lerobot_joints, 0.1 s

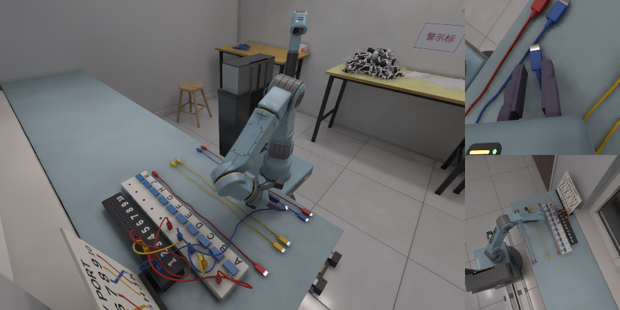R joints 62 27 -20 102 10 115 -1, 284 -369 29, 56 57 -60, 71 -70 -1, 19. Torso joints 176. Base. Camera 478 -782 555, -55 58 -60, 72 70 2
{"j1.pos": 62.0, "j2.pos": 27.4, "j3.pos": -19.7, "j4.pos": 101.8, "j5.pos": 9.6, "j6.pos": 114.6, "j7.pos": -0.9, "grip.pos": 26, "t1.pos": 175.8, "forward.pos": 0.0, "left.pos": 0.0, "turn_left.pos": 0.0}

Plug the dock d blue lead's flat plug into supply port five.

{"j1.pos": 60.7, "j2.pos": 27.6, "j3.pos": -19.9, "j4.pos": 103.5, "j5.pos": 11.4, "j6.pos": 112.4, "j7.pos": -0.7, "grip.pos": 26, "t1.pos": 175.8, "forward.pos": -0.1, "left.pos": 0.0, "turn_left.pos": 0.0}
